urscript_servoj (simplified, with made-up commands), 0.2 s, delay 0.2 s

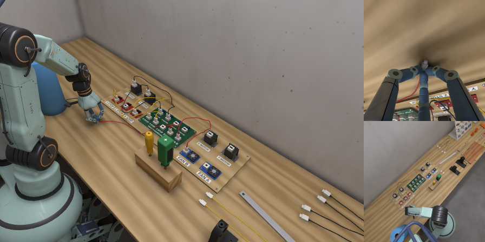R joints -30 -6 136 -21 41 15, 262 115 880, 7 -12 -99, 87 50 1, 1, tips 0 -14 146, 7 7 145, -2 0 141. Torso joints 153. Base. Camera -101 -732 1679, 55 48 -69, 68 -73 4
servoj([-0.5215, -0.1001, 2.3714, -0.3599, 0.7236, 0.2648])
rq_move(253)
set_thumb([0.000, -0.014, 0.146])
set_index([0.007, 0.007, 0.145])
set_middle([-0.002, 0.000, 0.141])
set_torso([0.153])
set_base([0.000, 0.000, 0.0000])

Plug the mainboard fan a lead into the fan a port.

servoj([-0.5224, -0.1006, 2.3677, -0.3601, 0.7261, 0.2648])
rq_move(255)
set_thumb([0.000, -0.003, 0.142])
set_index([-0.001, 0.000, 0.140])
set_middle([0.001, 0.000, 0.140])
set_base([0.000, 0.000, 0.0001])
